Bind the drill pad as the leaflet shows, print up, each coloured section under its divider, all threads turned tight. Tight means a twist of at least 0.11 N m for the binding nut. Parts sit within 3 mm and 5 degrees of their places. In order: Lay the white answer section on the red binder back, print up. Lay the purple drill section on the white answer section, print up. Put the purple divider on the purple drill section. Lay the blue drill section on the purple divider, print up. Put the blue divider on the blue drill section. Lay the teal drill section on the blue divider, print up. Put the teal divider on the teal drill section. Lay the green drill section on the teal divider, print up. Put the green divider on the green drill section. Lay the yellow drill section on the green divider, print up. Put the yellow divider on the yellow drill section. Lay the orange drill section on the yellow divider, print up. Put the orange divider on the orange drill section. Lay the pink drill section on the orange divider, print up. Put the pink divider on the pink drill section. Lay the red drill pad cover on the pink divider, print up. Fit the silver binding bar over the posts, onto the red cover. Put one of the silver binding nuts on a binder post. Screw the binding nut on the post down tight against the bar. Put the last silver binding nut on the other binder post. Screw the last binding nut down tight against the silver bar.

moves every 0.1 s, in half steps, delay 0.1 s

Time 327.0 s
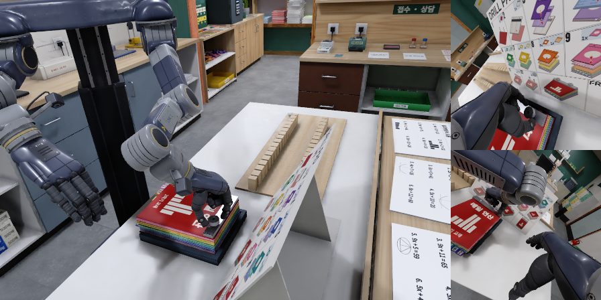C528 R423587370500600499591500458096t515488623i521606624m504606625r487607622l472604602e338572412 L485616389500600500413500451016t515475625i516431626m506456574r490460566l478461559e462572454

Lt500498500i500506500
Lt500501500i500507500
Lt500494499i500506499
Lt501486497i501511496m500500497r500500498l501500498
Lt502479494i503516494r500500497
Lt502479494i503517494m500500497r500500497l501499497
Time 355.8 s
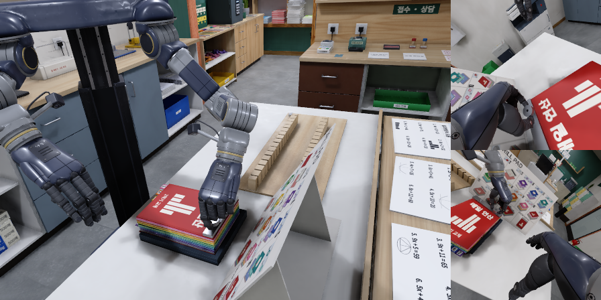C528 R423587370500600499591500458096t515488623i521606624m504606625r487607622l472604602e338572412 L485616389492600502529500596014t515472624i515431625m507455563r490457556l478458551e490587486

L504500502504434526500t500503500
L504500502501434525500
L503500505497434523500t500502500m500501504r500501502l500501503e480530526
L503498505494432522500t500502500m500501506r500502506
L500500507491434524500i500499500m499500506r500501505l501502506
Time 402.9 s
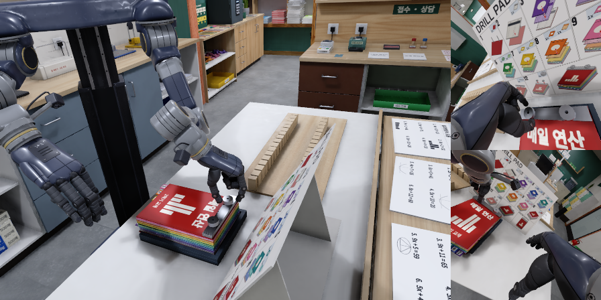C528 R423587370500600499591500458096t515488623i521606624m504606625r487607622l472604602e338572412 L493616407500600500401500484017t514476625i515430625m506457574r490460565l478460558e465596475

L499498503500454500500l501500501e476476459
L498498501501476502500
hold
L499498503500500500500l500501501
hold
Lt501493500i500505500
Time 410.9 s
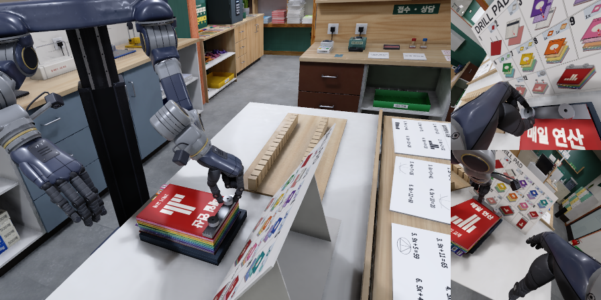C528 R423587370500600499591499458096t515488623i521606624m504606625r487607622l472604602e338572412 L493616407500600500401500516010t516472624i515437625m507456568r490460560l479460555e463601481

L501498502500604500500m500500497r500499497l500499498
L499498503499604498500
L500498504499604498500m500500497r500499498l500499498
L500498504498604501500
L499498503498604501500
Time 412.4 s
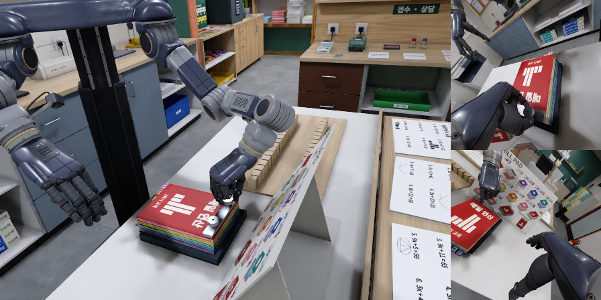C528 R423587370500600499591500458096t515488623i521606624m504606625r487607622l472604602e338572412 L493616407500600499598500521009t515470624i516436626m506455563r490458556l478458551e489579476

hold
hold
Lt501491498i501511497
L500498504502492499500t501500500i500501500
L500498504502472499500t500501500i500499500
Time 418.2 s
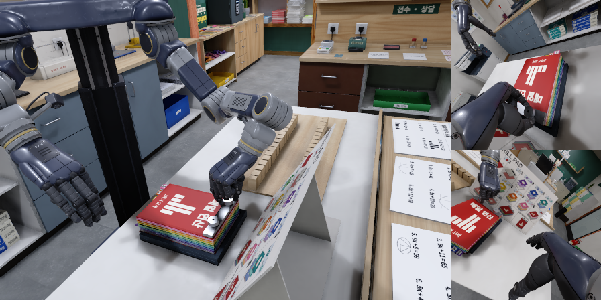C528 R423587370500600499591500458096t515488623i521606624m504606625r487607622l472604602e338572412 L493616406500600499593500536010t515471624i516437626m506455563r489457556l478459551e488583480

hold
L499498503500500500500
hold
hold
hold
L499498503500500500500
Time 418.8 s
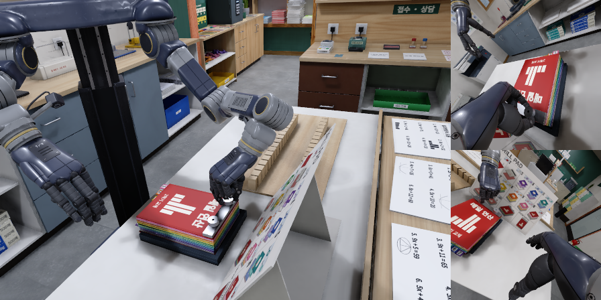C528 R423587370500600499591500458096t515488623i521606624m504606625r487607622l472604602e338572412 L493616406500600498593501536010t516471624i516437626m506455563r489457556l478459551e488583480

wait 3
Lt501483495i502520493
L500498504503498501500t501492498i501510497
L501498506504492500500t500501500i501500500
L500500504508480502500t500502500i501499500
L501500502509466504500t500503500i500498500
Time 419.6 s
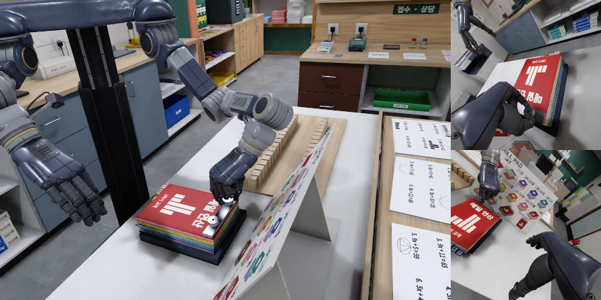C528 R423587370500600499591500458096t515488623i521606624m504606625r487607622l472604602e338572412 L493616407499600502590500543013t515473624i516434626m506455563r489457556l478459551e488584481

L501500502511448507500t500504500i500498500
L503500501513434511500t500505500i500494499m500501503r500501502l500501501
L503500501514428515500t500503500i499495499m500502507r500501503l501503503
L503500501512428516500i499497499m500502507r500502507l501502505
L503500501509428516500i499500500m500500506l501501503
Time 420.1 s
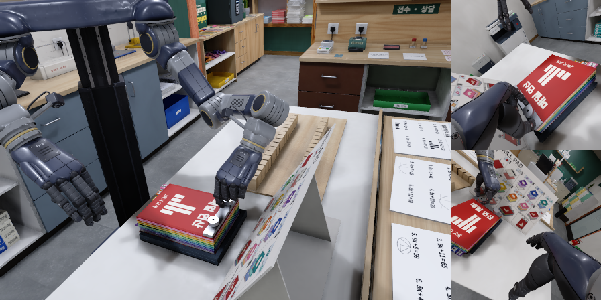C528 R423587370500600499591500458096t515488623i521606624m504606625r487607622l472604602e338572412 L493617407484598509551500586020t515477624i516428625m506457569r490459559l478461554e484592487

L504500502507430517500m500500505l501500502
L503498505504430519500r500500502l500500502
L501500506501428521500r500500502
L501500506498428520500r500500502l500500502
L501500506497428518500r500500502l501500502
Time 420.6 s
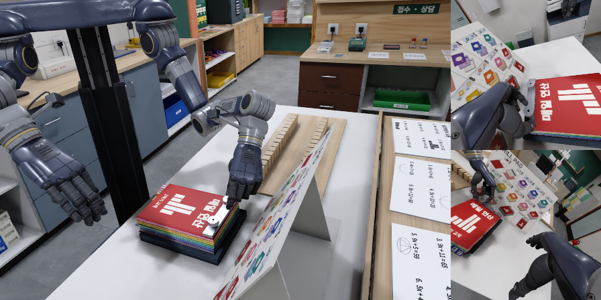C528 R423587370500600499591500458096t515488623i521606624m504606625r487607622l472604602e338572412 L494617407465593495486500599020t515478624i515429625m507457574r490460564l478461558e474603495

L500500507495428519500
L498500508492430518500
L498500508489430516500l500500501
L497502506488428514500
L495502508487428513500
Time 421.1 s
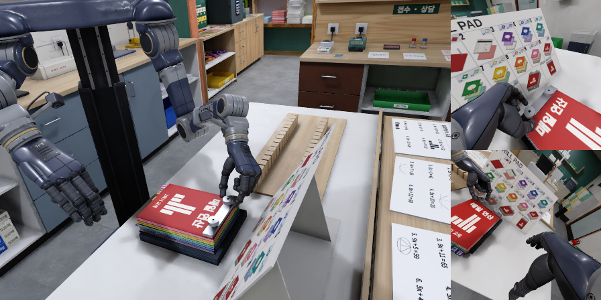C528 R423587370500600499591500458096t515488623i521606624m504606625r487607622l472604602e338572412 L494617408465586462427500568020t515478624i515429625m507457574r490460566l478461560e458611505

L493500509484430512500
L493502509483432510500
L494502506485438506500
L495500503489462502500
L498498501496486500500
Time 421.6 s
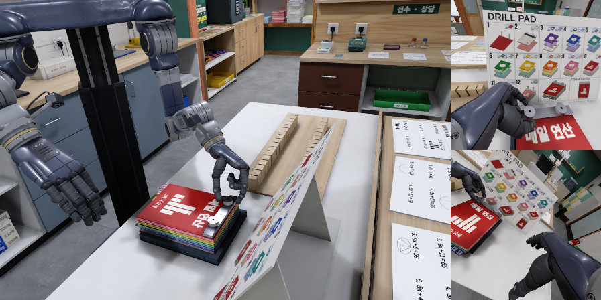C528 R423587370500600499591500458096t515488623i521606624m504606625r487607622l472604602e338572412 L493617408487577437402500520020t515478624i515429625m507457574r490460566l478461560e448614511

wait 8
L498500501
hold
hold
hold
Lt500495500i500505500
hold
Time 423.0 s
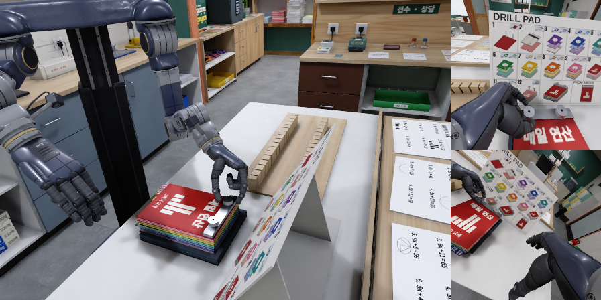C528 R423587370500600499591500458096t515488623i521606624m504606625r487607622l472604602e338572412 L493617408488577437402500519019t515477624i515429625m507457574r490460566l478461560e448614511

Li500505500
Lt500499500i500505500
Lt500501500i500505500
Li500505500
Lt501494499i501507498
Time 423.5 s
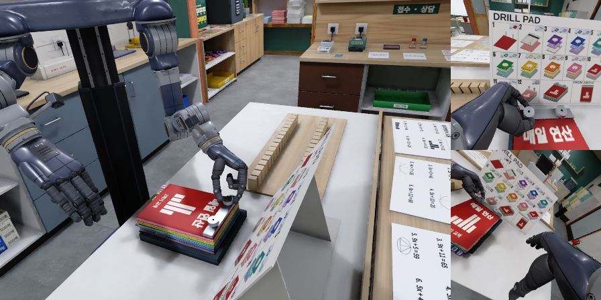C528 R423587370500600499591500458096t515488623i521606624m504606625r487607622l472604602e338572412 L493617408488577437402500519013t515475624i515436626m507457574r490460566l478461560e448614511

Lt502480495i503518493m500500498r500500498l501499498
L498498501t503469489i505528487m500500497r500500497
Lt503467487i506531485m500500497l501499497
L498498501500504500500t503467487m500500497r500500497
L501496502500510500500i506531485m500500497r500500497l501500498
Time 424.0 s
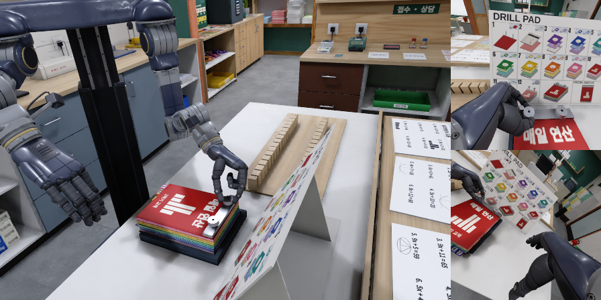C528 R423587370500600499591500458096t515488623i521606624m504606625r487607622l472604602e338572412 L493617408487577437402500520009t515472624i515438625m507457570r490460563l479460557e448614511

L501498502500520500500m500500497l500500498
L503498501499528498500i506531485m500500497r500500497l500500498
L503498501500532500500
L503498501500532500500t503467486m500500497r500499497l500499498
L503498501498532501500
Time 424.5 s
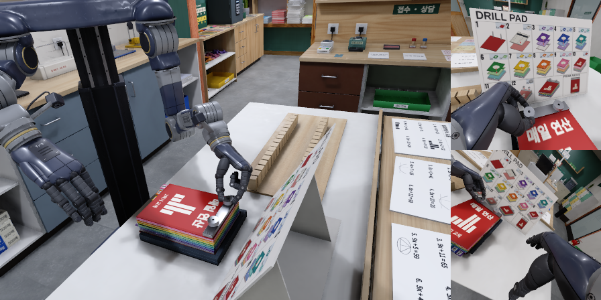C528 R423587370500600499591500458096t515488623i521606624m504606625r487607622l472604602e338572412 L494617408472577443410500543009t516472624i515438625m507456566r490460559l478460554e450614511

L503498501498532501500m500500497r500499498l500499498e526496494
L502496499500534500500
L502496499500534500500
L502496499500534500500t501467486m500499499r500499499l500499499
L502496499499532498500
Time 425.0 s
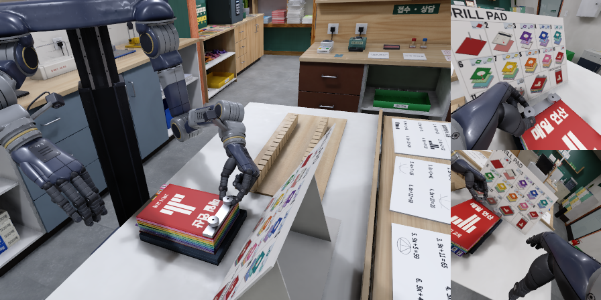C528 R423587370500600499591500458096t515488623i521606624m504606625r487607622l472604602e338572412 L494617407456577454427500568010t517472624i515438625m507456563r490459557l478458552e457612508

L502496499500532500500
L500496500500532500500
L500496500498524501500
hold
L496498500500504500500
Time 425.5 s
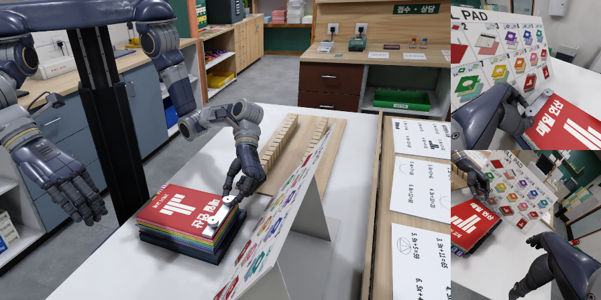C528 R423587370500600499591500459096t515488623i521606624m504606625r487607622l472604602e338572412 L494617407447576463444500583009t515471624i515438625m507455563r490458556l478458551e463610504

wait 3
Lt501484495i503517494
Lt499500500i500501500
Lt500501500i500499500
Lt500502500i500498500
Lt500503500i500497500
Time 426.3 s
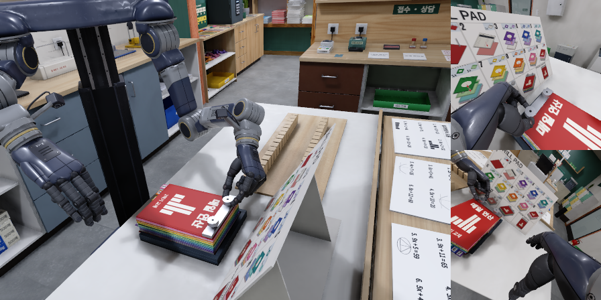C528 R423587370500600499591500458096t515488623i521606624m504606625r487607622l472604602e338572412 L494617407447577464444500583012t515473624i515436626m507455563r490458556l478458551e464610504

Lt501507500i500493500m500500502r500501502l500501501
Lt500515500i500483499m500503504r500503503l501502505
Lt500516500i500483500m499500507r500501506l500501503
Lt500511500m499500506r500500504l501501505
Lm500500506r500501503l501501504
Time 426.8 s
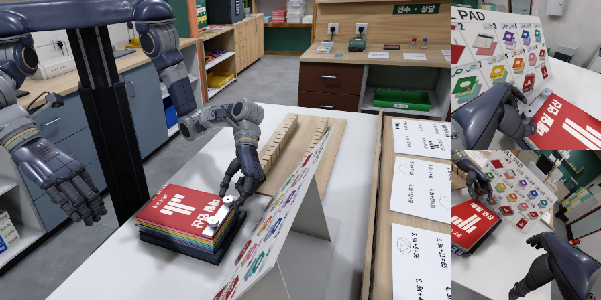C528 R423587370500600499591500458096t515488623i521606624m504606625r487607622l472604602e338572412 L494617407447577464444500583036t515488624i515418625m506457568r490460561l478459555e463610504

Lm500500505r500500502
Lr500500502l500501502
Lr500500502
Lr500500502l500500501
L499492503
L499482503r500499501
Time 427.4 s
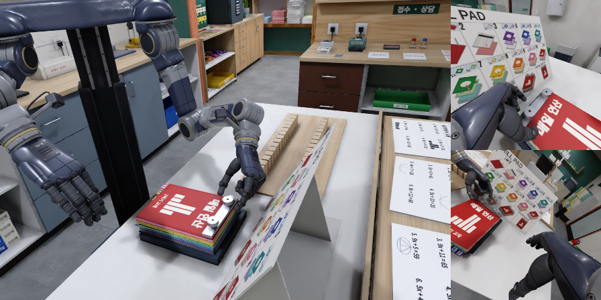C528 R423587370500600499591500458096t515488623i521606624m504606625r487607622l472604602e338572412 L494617407447577464444500583040t515491624i515416626m506456574r490460565l478461559e464610504

L498470504
L493462509
L485454523
L475442540502500499500
L467436554505502492500
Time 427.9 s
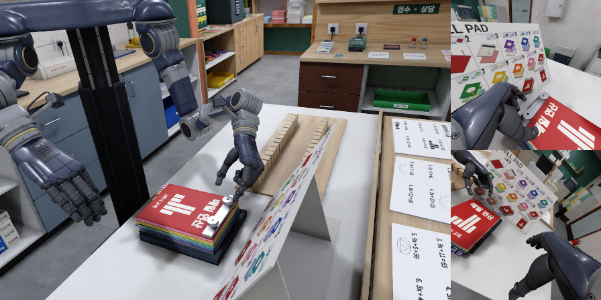C528 R423587370500600499591500458096t515488623i521606624m504606625r487607622l472604602e338572412 L492607411447577464444500583040t515491624i515416626m506456574r490460566l479461560e464609504

L465432562510502485500
L466436564514502480500
L469442565516502479500
L474458555513500483500
L481476539511500487500
